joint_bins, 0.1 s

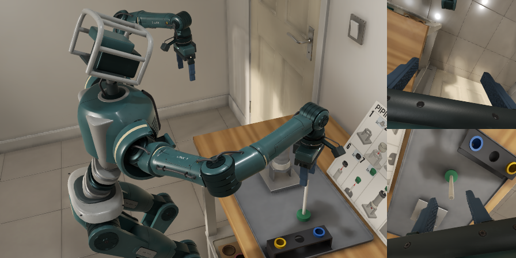R joints 130 66 -121 81 -76 99 68, 456 -467 959, 0 0 -100, -84 -54 0, 50. L joints 135 51 -105 113 -57 98 -119, 362 206 1024, 0 0 -100, 0 100 0, 110. Torso joints 258. Base. Camera -156 -1205 1805, 28 77 -58, 91 -40 -8

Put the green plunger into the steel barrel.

130 128 120 130 129 122 128 83 128 128 128 128 128 128 128 255 128 128 128 128
